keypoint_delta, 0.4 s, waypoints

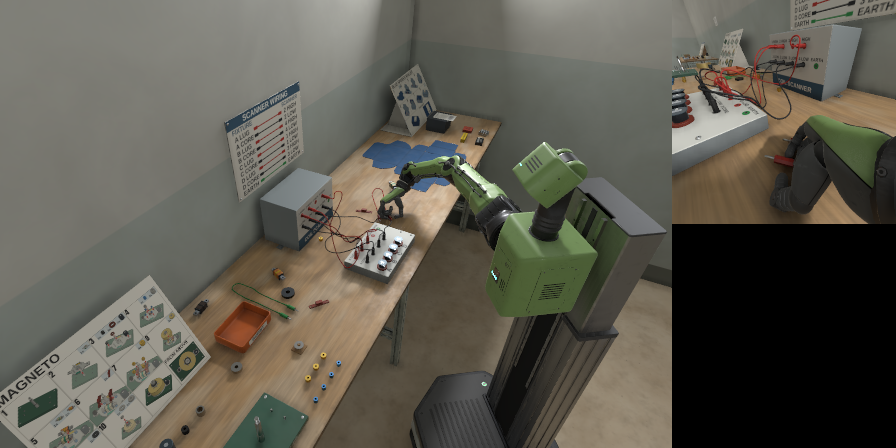R 214 1062 1413, 5 83 -56, -100 -1 -10, 13, tips 17 27 106, 18 67 108, 6 43 74, -10 40 66. Base. Camera 1059, -1 61 79, 100 1 0

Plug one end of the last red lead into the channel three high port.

R500500501505499498496499498t500499500m500500500r500501500 B500500500
